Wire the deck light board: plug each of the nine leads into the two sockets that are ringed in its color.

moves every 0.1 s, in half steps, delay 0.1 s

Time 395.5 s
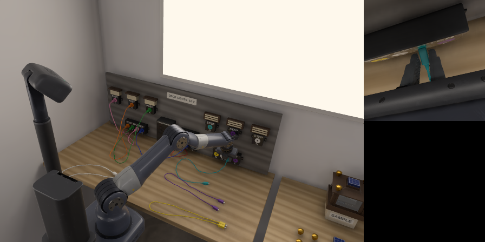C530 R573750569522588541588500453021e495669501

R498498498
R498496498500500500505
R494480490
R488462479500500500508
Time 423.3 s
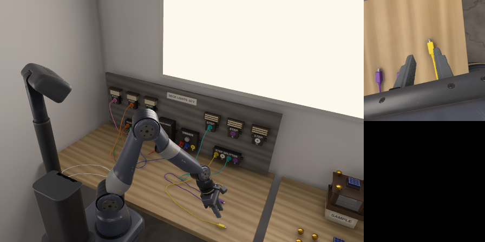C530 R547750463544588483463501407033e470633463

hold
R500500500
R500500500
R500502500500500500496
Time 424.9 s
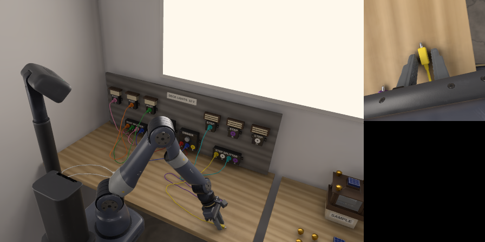C530 R549763460544588481461499408017e481640464

hold
hold
hold
R500498502
R501472504502498500500
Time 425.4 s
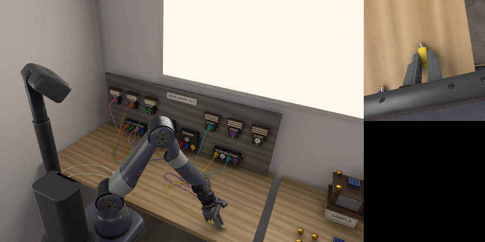C530 R549763460544588481461500408012e481640464

R498436508502496500500
R493406523500492500500
R490392543500486500500
R487388557500480500500
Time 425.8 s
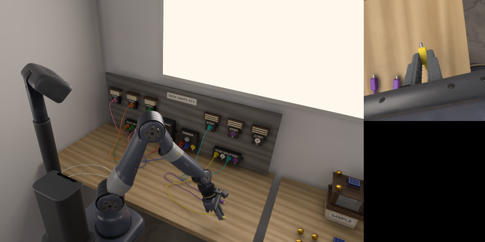C530 R548745465545588485467500406012e467632464

R485392566500474500500
R481408584500468500500
R478428602500464500500
R474456615500458500500
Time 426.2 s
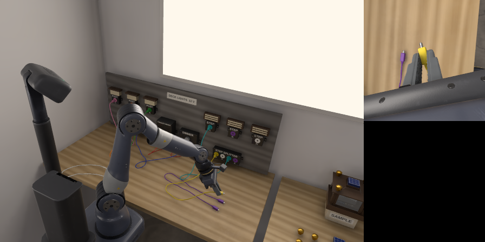C530 R544725483547588495489500401012e451626464

R471482623500454502500
R469496630500452500500
R469502632500452500500
R469502630502452500500
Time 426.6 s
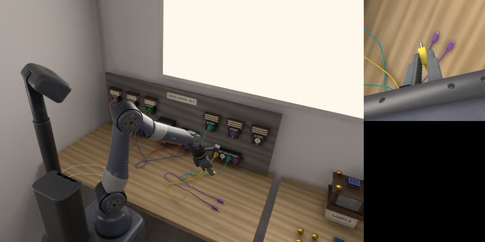C530 R538723511546588511524499403012e450626469

R470502628502452500500
R468502628500452500500
R467504630500452500500
R467510630502452500500
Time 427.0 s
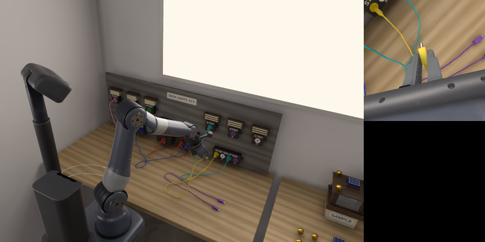C530 R531723539539588526557499418012e453629477

R468518626502454500500
R470538618500456500500
R471560610500460500500
R480572598502466500500
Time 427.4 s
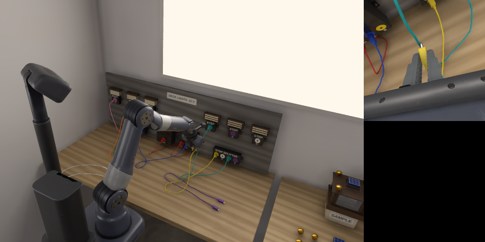C530 R524730565528589537581500441012e459635490

R489572586502472500500
R503552568500482500500
R513528550
R510510527
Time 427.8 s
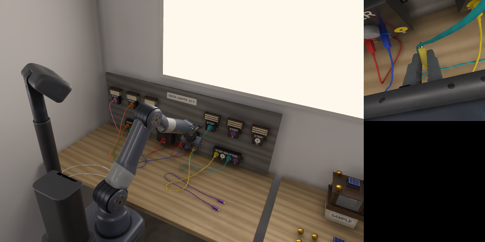C530 R524741581522589541588500453012e466644502

hold
hold
hold
hold
R500500498500498500500
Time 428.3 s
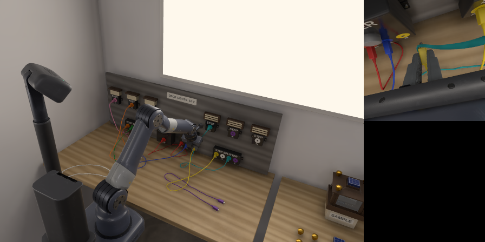C530 R525741582522588541588500453012e466645502

R493508503
R481522512
R472532523
R473534529
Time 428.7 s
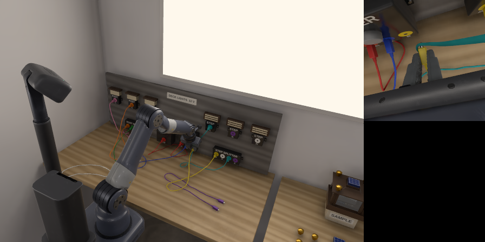C530 R521746585522589541588500453012e466647505

R479528528
R490518526502500500500
R500508520
R504502517
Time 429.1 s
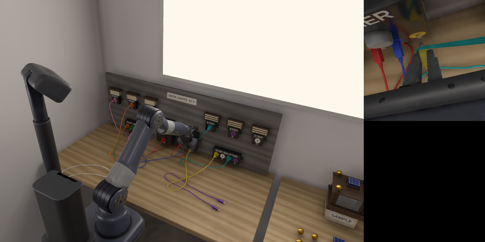C530 R519750591522588542588500453012e467651510

R508498518
R510498519
R510500519
R513498523
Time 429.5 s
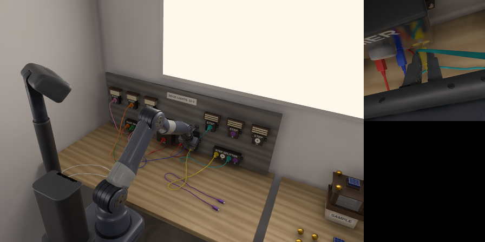C530 R521750594521589541588500453012e468653512

R512500521
hold
R509500514
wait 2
R503500505
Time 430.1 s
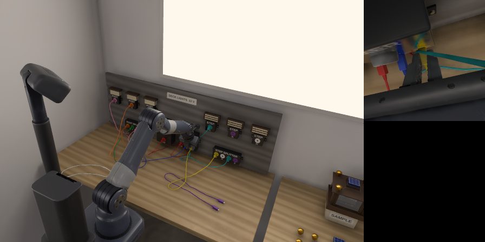C530 R521750595521589540588500453012e468654513

R499500496
R497498493
hold
hold
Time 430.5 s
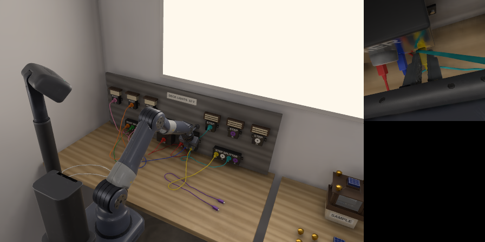C530 R521750595522588542588500453012e468653512

R499498496500500500510
R499498496500500500509
R499498496
hold
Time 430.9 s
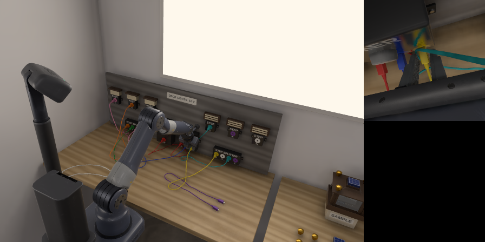C530 R521750595522588542588500453021e468653512

R499494496500500500507
R491472484
R481448467500502500508
R462432449500506500500
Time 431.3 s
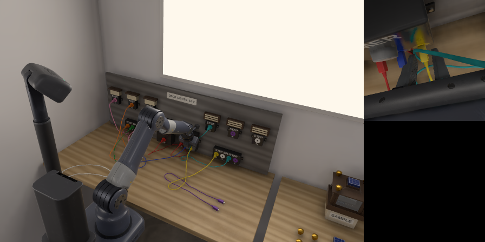C530 R520747592522588542588500453030e465648508

R444428438500514500500
R426424447500526500500
R414424461500536502500
R401438466500544502500
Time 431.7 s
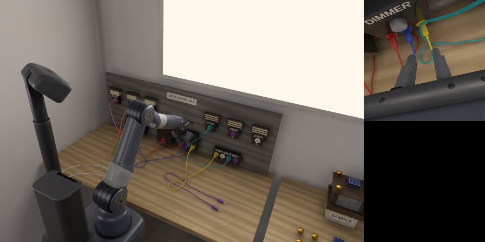C530 R507731581528588538581500441030e451635495

R391456466500552502500
R387478465500554500500
R383492462500554500500
R384498460500554502500
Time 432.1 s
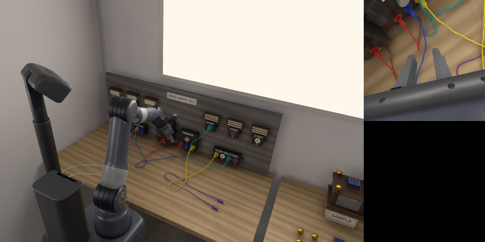C530 R483723573540588525553500415030e437629488

R382500460500556502503
R382502460500556502500
R380502459500554502500
R378502459500554502500
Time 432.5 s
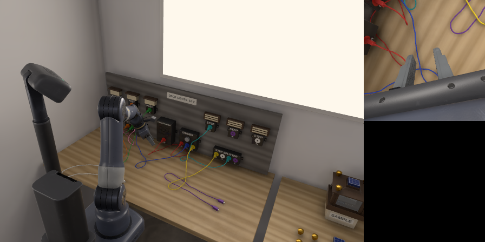C530 R458723565547588507514501401033e428629488

R378504459499556504500
R378516461499556504500
R383532462497552503500
R397558465498546502500
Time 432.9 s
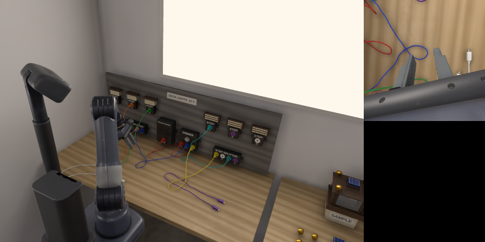C530 R432725556546588488474501404033e420631493

R410582470500540502500
R426596475500534502500
R441594481500526502500
R456576486500520502500
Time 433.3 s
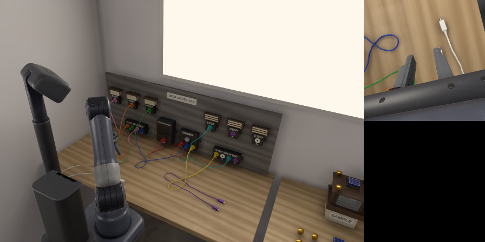C530 R414742550541588476448501415033e411639505

R470554489500514502500
R485528495502508502500
R497508497502502502500
hold
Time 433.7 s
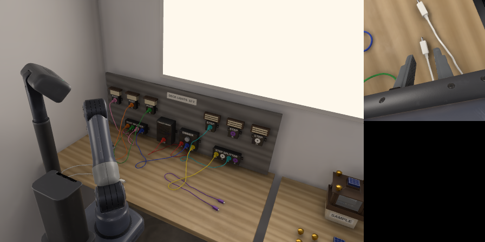C530 R408752549538588472440501420033e408642509

hold
hold
hold
R510512492500500500497
R517528487500498500493
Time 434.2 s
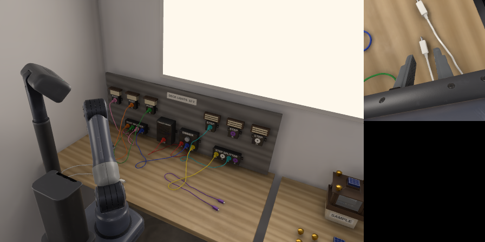C530 R408753548538588472441500419030e408642509

R521538486
R520540486
R513536488
R505526495
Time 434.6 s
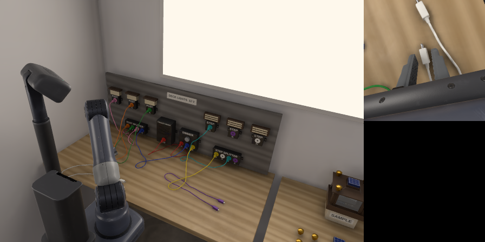C530 R412762546538588473441500419026e408645512

R502514498
hold
hold
R502504498500500500474
hold
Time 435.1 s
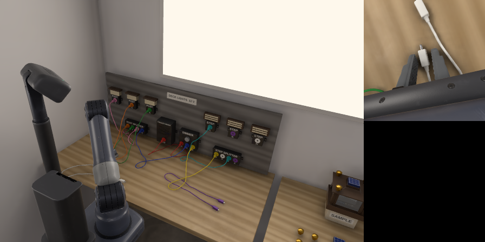C530 R412763546538588472442500419026e408646513

hold
hold
hold
hold
R504486499
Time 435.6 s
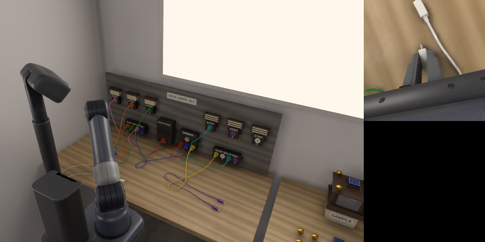C530 R412763545538588472441500419012e408646513

R506456499
R515418499500496500500
R527392500500492500500
R539380500500488500500
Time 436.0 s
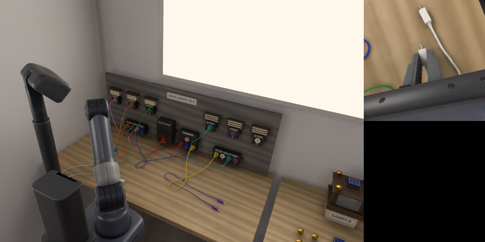C530 R414751546539588473443500418012e413638503

R547378502500486500500
R551376501500484498500
R551378501500484498500
R553380501498484498500
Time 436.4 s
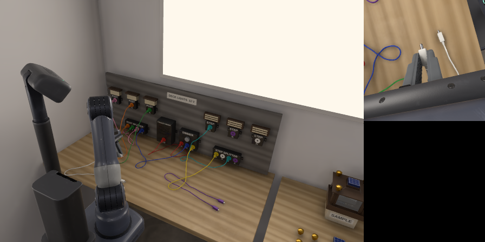C530 R424724546541589479453501412012e421629487

R555382502498484500500
R571394501500480500500
R594416502500472498500
R616444503500464498500
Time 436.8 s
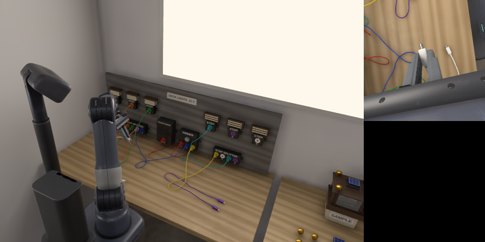C530 R438701547543589484466500406012e426625475

R628474504500460498500
R632492505500458498500
R634498505500458498500
R632500505500458498500
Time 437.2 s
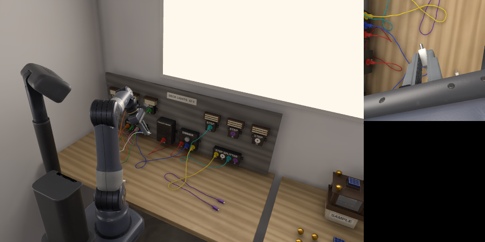C530 R465695548546589498495500400012e430624467

R632502505500458498500
R632502507500458498500
R632502507501458496500
R632502505500458498500
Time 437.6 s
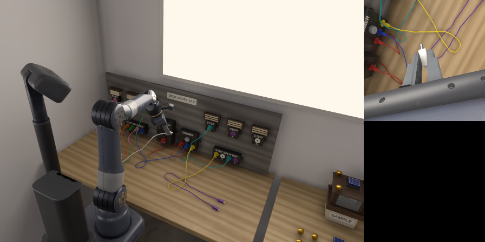C530 R494695549544589512527500404012e435624468

R630500504500458498500
R632502505500458498500
R628504504500458498500
R626514505500458498500
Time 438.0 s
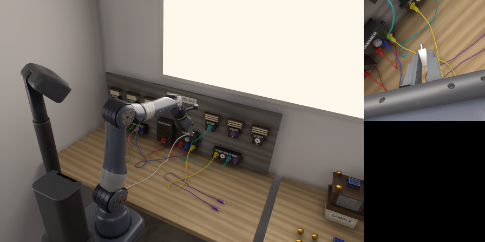C530 R522695550539589526556500417012e446627475

R622534504500460498500
R607560505500466498500
R589584507500472498500
R574602508500476500500
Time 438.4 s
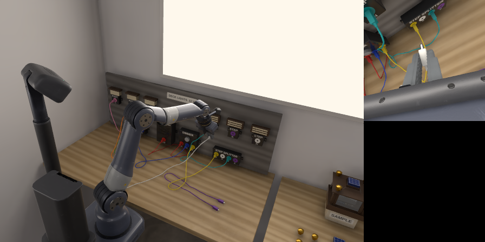C530 R546705552530588536576500435012e465635483

R566612508500478500500
R561608509500480498500
R561602513500482498500
R552578524500486500500
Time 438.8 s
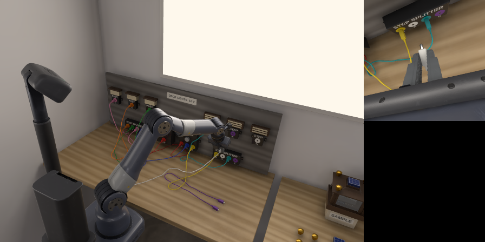C530 R561728554524588540586500449012e483648490

R539544535
R522516531500498498500
R507504516
hold
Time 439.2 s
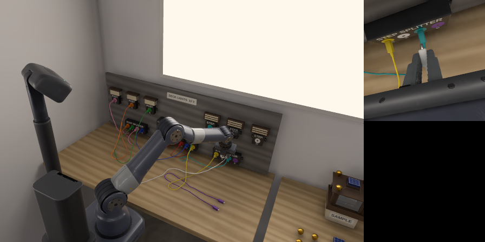C530 R569737560522588541588500453012e489657494

hold
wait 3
R498496498
hold
hold
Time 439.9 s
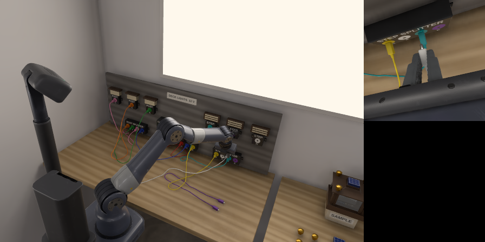C530 R569737560522588541588500453012e489657494

hold
R484520509
R471544520
R469554530
R472548533
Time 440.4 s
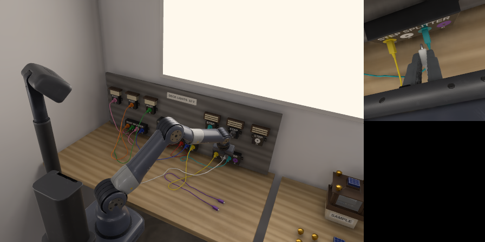C530 R565743563522588541588500453012e488658497

R483534531
R496518528
R505506522
R506500518
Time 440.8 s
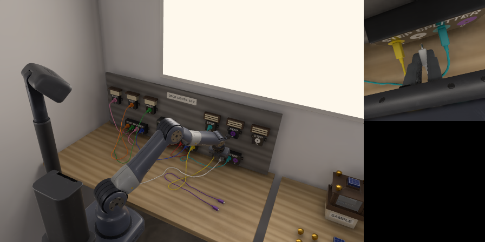C530 R563750570522588541588500453012e489662501

R508496518
R508498518
R510498519
R511498523
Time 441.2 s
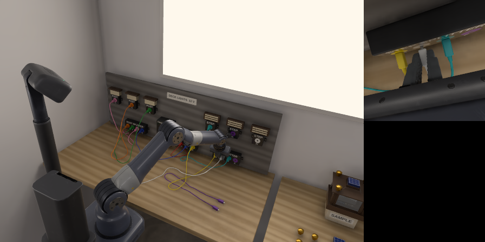C530 R564750573522589541588500453012e490666503

hold
R507498516
hold
hold
R501498504
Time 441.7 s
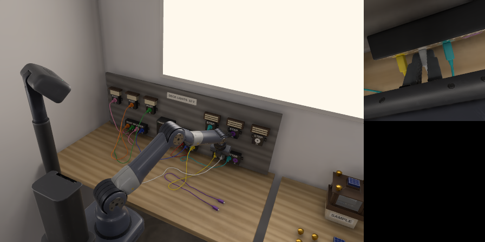C530 R565750574521589540588500453012e491667504

R497498495
R495498493
hold
hold
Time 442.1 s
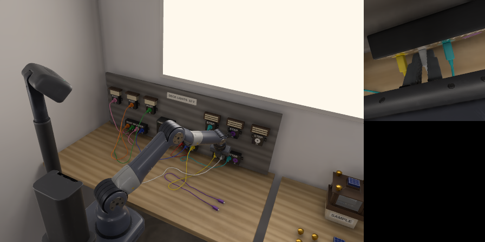C530 R565750574523588541588500453012e490665503

R497496495500500502510
R497496495500500502509
hold
hold
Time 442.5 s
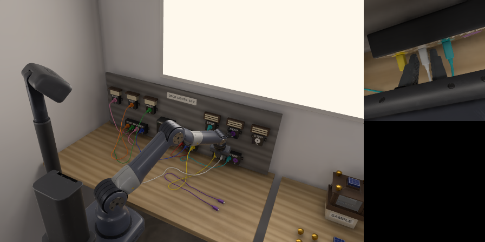C530 R565750574522588541588500453021e490665503

R497496497500500500506
R492478488
R487460477500500500507
R479452454500504500500
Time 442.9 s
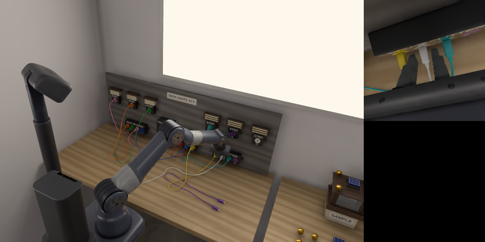C530 R564747572522588541588500453029e488661501

R473458435500512500500
R477478419500532500500
R483498410500552500500
R487510409500564500500
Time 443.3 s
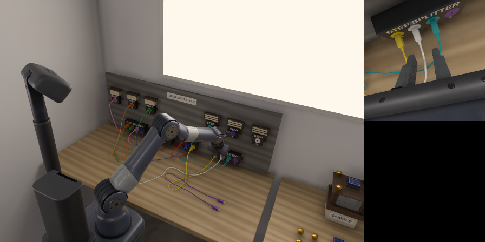C530 R559741557529588537579500438029e480648492

R491514410500566500503
R493516412500568500500
R491514410500570500500
R489514410500570500500
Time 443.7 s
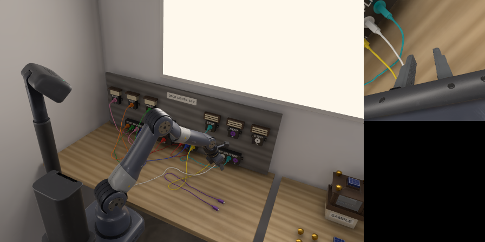C530 R557744538543588518539500408032e475642488

R489514410500568500500
R490518408500570502500
R489518410502570500500
R486520415500566500500
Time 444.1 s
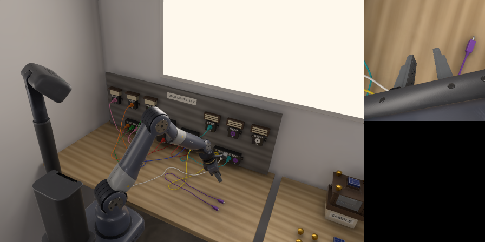C530 R555748518546588494488500401032e474641486

R487518421500560500500
R490516436500550500500
R492510455500536500500
R495506476500518500500
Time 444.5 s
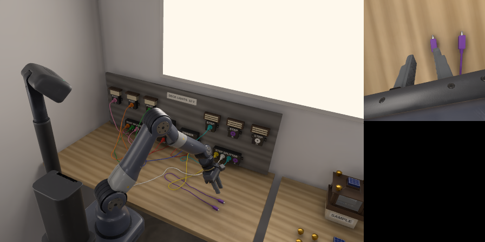C530 R552751503541588476449500414032e476642485

R498502491
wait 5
R500500500
hold
hold
